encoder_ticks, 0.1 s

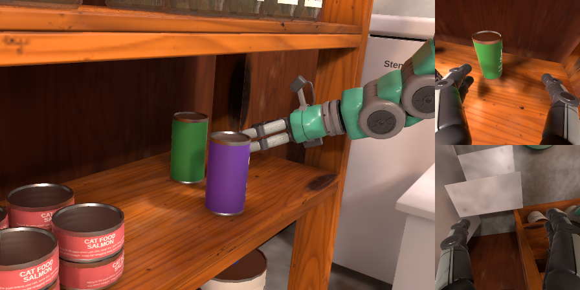R joints -6 14 3 22 -7 17 -97, 642 -184 809, 0 0 -100, -22 98 0, 126, tips 0 -75 146, 12 74 147, -12 74 147. L joints -19 30 -1 17 62 -19 69, 874 167 611, 79 50 -35, 53 -85 1, 120, tips 0 69 146, 12 -68 147, -12 -68 147. Camera 234 715 830, 77 -58 -28, -58 -81 7
1980,2208,2087,2299,1973,2237,946,126,0,-75,146,12,74,147,-12,74,147,1828,2391,2041,2238,2757,1832,2831,120,0,69,146,12,-68,147,-12,-68,147

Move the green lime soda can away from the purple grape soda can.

1980,2208,2087,2299,1972,2236,946,126,0,-75,146,12,74,147,-12,74,147,1869,2364,2001,2282,2668,1837,2934,121,0,72,146,12,-71,147,-12,-71,147
